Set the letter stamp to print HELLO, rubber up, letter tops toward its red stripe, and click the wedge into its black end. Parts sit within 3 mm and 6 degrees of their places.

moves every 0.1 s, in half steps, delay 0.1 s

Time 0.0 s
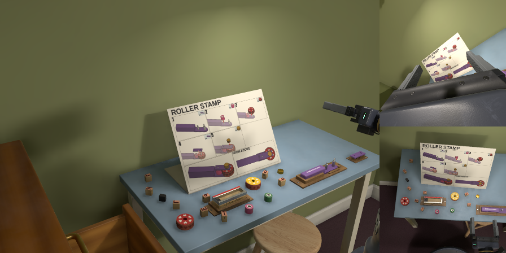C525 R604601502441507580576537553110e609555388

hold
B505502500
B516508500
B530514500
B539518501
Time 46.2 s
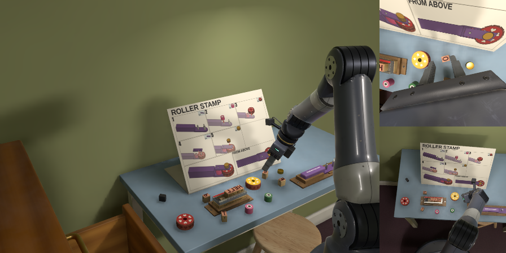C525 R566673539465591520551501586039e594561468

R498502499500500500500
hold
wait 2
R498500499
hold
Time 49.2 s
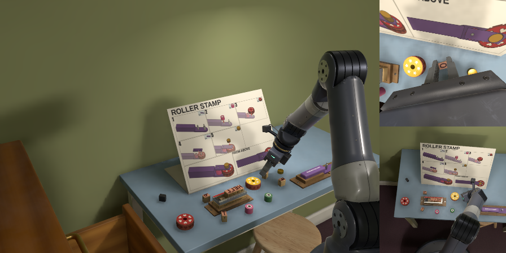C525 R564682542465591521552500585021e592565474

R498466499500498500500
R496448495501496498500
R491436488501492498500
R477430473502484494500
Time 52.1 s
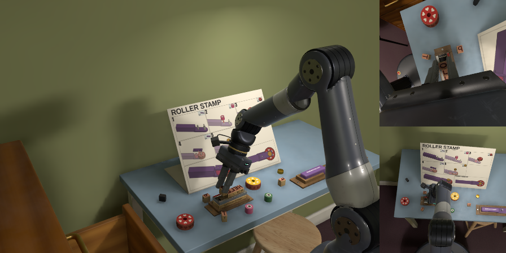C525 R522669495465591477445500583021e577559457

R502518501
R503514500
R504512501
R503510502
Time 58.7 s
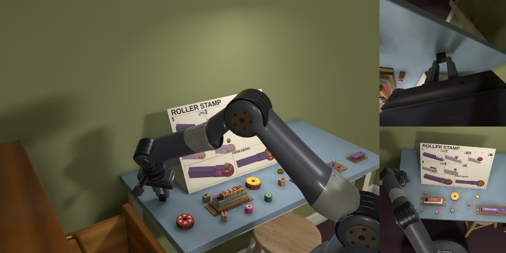C525 R474681505511590541404500526020e534585451

R503446500497498500500
R507436498496492499500
R515430496492480497500
R525438496488468496500
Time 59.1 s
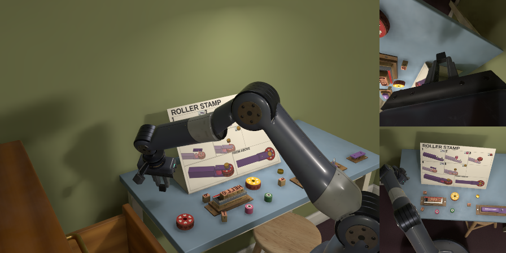C525 R474671505510591540403501523020e538580450

R532458494483456500500
R536476492482446501500
R540488490485442504500
R540496490488442506500
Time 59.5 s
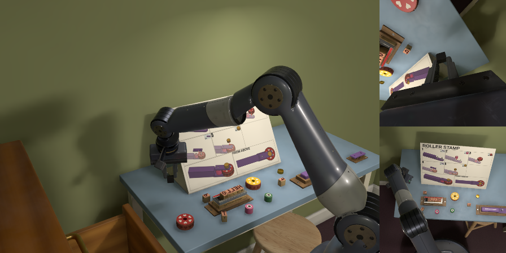C525 R481661503498595531401502486020e549570449

R540498490492440507500
R540498490497440508500
R543498489500440503500
R542500491504440501500
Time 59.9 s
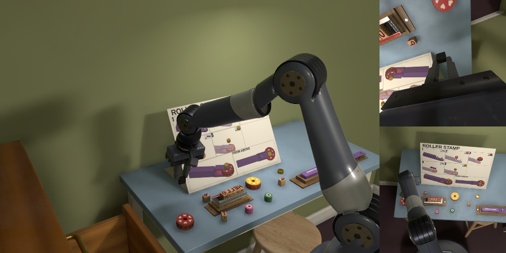C525 R490661501481596522418497443020e560562448

R540500490506440499500
R543498489506438495500
R543498489503438492500
R542498491500440493500
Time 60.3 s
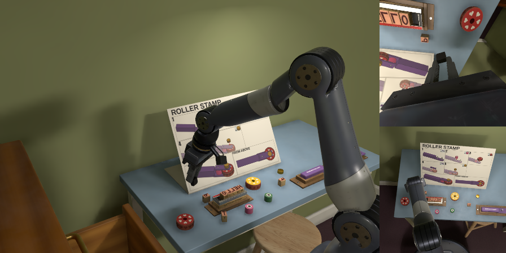C525 R498661499475595517446501416020e568558446

R540500490498438496500
R540498490496438499500
R539498491493440502500
R540500490491438506500
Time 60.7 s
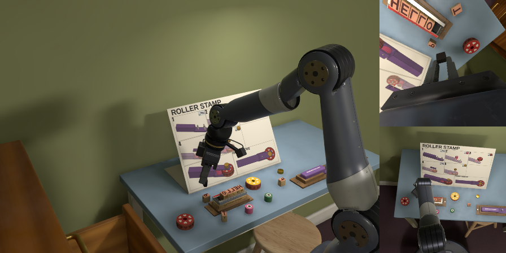C525 R506661497473596505489502401020e573557447

R540502490489440512500
R537504490491442516500
R533512492495448516500
R528520493498458516500
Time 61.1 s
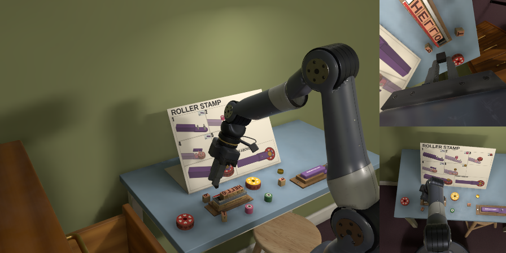C525 R516662495468593483539497408020e577557451

R519520494499474512500
R511516498500486507500
R506510499500492503500
hold
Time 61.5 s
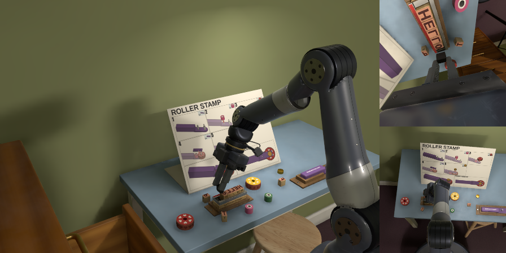C525 R519666494465591477554499416020e577558455

hold
R500498500
hold
hold
hold
R500500500
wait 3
R500502497
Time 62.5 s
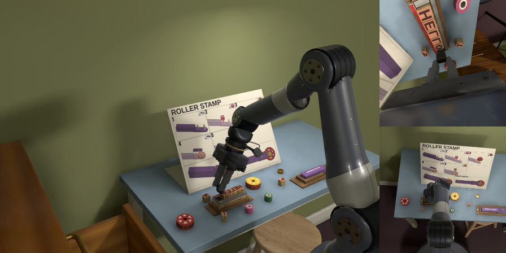C525 R519666494465591476555500417020e577559455

R500506497502500501500
R501510498
R501514498
R503518500
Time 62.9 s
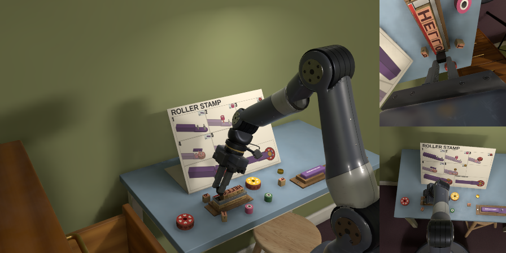C525 R519668494464591477555500417020e576559456

R503518500
R503516500
R502516501
R502514501
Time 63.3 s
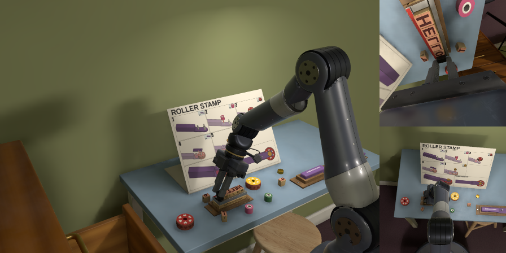C525 R519672494464591477555500417020e575560458

R503510500
R503506500
hold
hold
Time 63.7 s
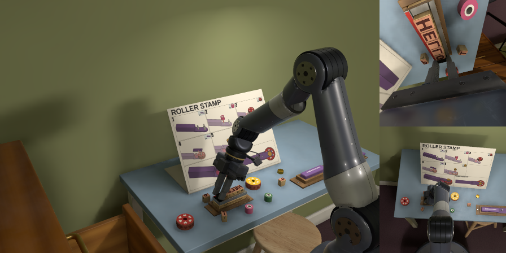C525 R519674494464590477555500417020e574561459

R500506500
R501512498
R501516498
R501520498
R503522500
R503524500
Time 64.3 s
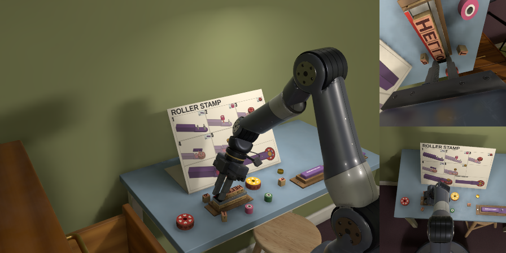C525 R519675494464590477555501417020e574561459

hold
hold
R502518501
R502512501
R503504500
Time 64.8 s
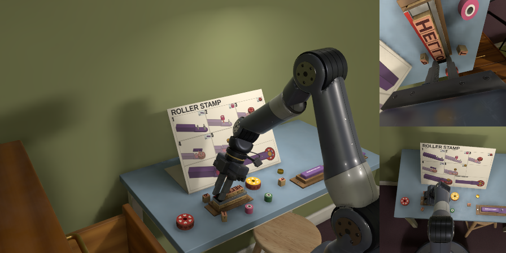C525 R519675494463590476555501417020e574561460

R503498500
R502492501
R502488501
hold
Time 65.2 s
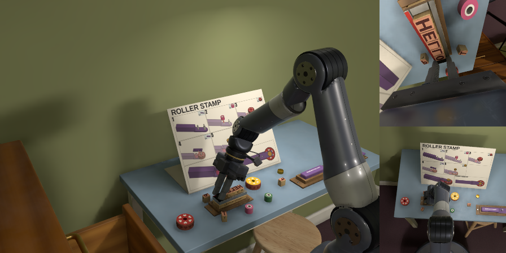C525 R519674494464590476555500417020e574561459

hold
hold
R501502498
R501504498
R503506500
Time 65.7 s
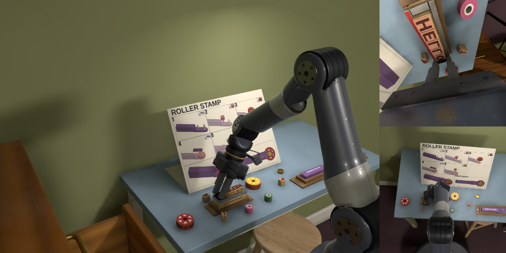C525 R519674494464590477555500417020e574561459

R503506500500500500512
hold
hold
hold
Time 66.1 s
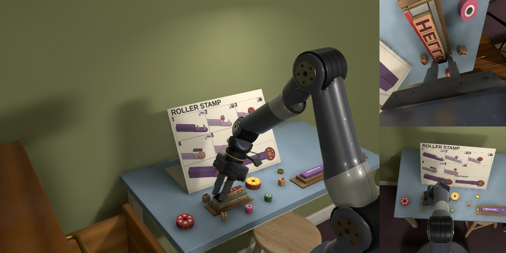C525 R519675494464590477555500417030e574561459

R500496500
R500484500
R501466498
R504448498503500500500
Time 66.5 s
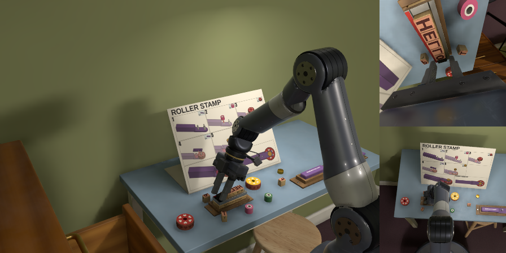C525 R519673494464590477555500417032e574561459

R509434494506500499540
R519428484514502498540
R529434474520504497540
R535450469525504496534
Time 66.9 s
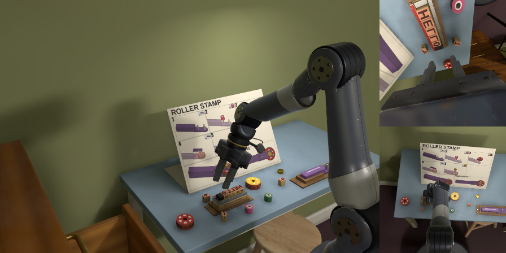C525 R521660492465592482555505416043e581555448

R534466471527504497500
R526484479518504499500
R517494488511502498500
R506500495
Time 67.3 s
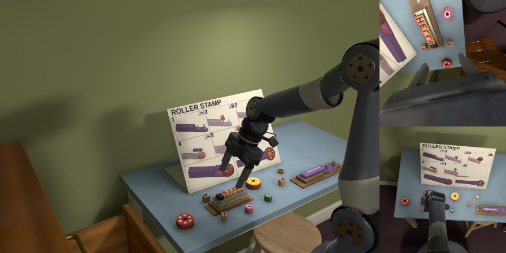C525 R527652486466594498552518417074e592550432

hold
hold
hold
hold
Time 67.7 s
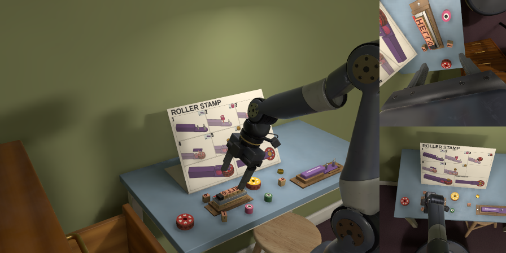C525 R529652485467594502552520417077e593550431

hold
hold
hold
hold
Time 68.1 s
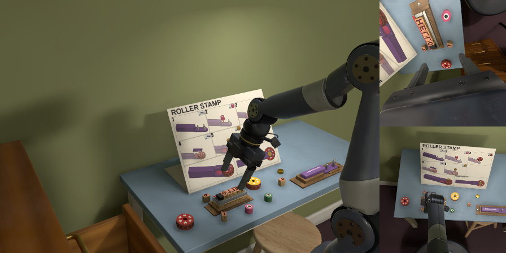C525 R529652485467594501552520417077e593550431

hold
hold
hold
hold
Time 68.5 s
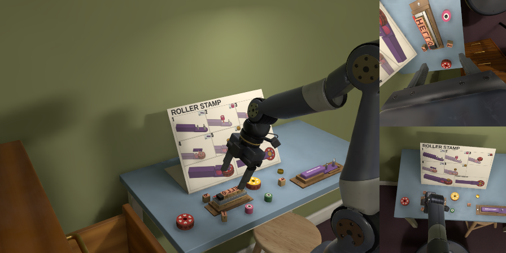C525 R529652485467594501552520417077e593550431

done
